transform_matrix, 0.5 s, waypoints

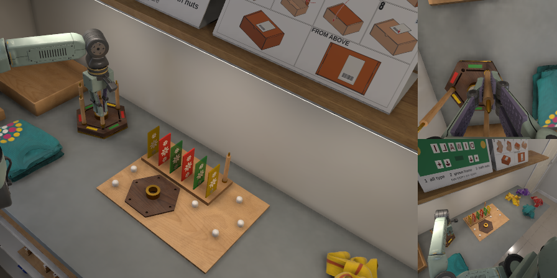R 721 157 117, 0 0 -100, -99 12 0, 11. Base. Camera -28 -775 1025, 63 41 -66, 61 -79 9
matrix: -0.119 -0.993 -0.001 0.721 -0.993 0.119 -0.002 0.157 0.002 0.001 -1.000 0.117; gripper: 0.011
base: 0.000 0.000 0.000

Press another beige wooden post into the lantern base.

matrix: -0.120 -0.993 -0.001 0.720 -0.993 0.120 -0.001 0.157 0.001 0.001 -1.000 0.111; gripper: 0.000
